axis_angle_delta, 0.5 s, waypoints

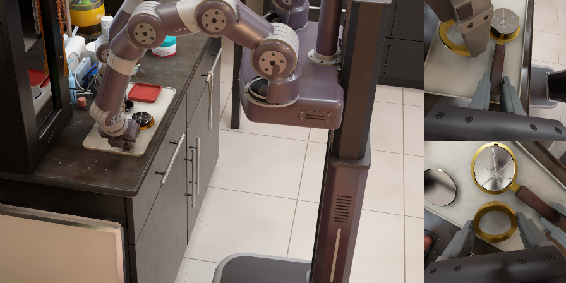R 521 -22 42, -1 0 -100, -67 75 0, 75. L 459 63 27, -5 -58 -81, -100 7 1, 21. Base. Camera -7 1621 1164, 12 -81 -58, -99 -16 2

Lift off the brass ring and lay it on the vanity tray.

right position: 0.0 0.0 -1.6; rotation: 0.90 -0.28 0.32 0.2; gripper: 8.5
left position: 0.0 0.0 0.0; rotation: -0.99 0.02 -0.15 0.1; gripper: 0.0
base: 0.0 0.0 0.0
